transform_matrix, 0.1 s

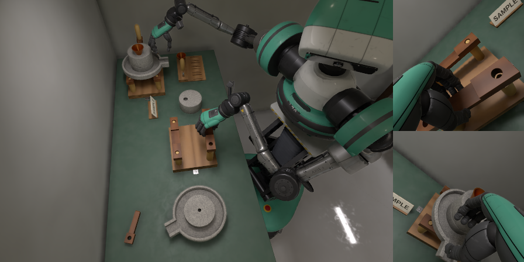R 386 -608 257, 0 0 -100, 96 -27 0, 44, tips 15 18 124, 21 76 126, 4 76 125, -12 76 122, -27 79 110. L 358 -170 148, 0 0 -100, -92 39 0, 30, tips 15 -24 124, 21 -70 125, 5 -70 125, -12 -69 122, -28 -67 110. Base. Camera 653 325 976, -24 -50 -83, -90 44 0
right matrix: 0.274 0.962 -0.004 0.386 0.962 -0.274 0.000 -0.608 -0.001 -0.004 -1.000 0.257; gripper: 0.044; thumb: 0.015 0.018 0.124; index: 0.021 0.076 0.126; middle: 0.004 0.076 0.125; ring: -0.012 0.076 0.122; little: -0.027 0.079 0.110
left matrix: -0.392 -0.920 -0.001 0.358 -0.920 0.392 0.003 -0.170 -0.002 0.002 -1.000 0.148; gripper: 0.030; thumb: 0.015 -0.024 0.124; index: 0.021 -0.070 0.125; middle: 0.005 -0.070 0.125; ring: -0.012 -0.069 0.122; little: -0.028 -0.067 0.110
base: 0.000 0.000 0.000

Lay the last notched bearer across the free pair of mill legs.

right matrix: 0.274 0.962 -0.004 0.386 0.962 -0.274 0.001 -0.608 0.000 -0.004 -1.000 0.257; thumb: 0.015 0.017 0.124
left matrix: -0.388 -0.922 0.006 0.361 -0.922 0.388 -0.001 -0.170 -0.001 -0.006 -1.000 0.141; gripper: 0.015; thumb: 0.014 -0.050 0.116; index: 0.021 -0.055 0.121; middle: 0.005 -0.064 0.123; ring: -0.012 -0.064 0.121; little: -0.028 -0.067 0.109
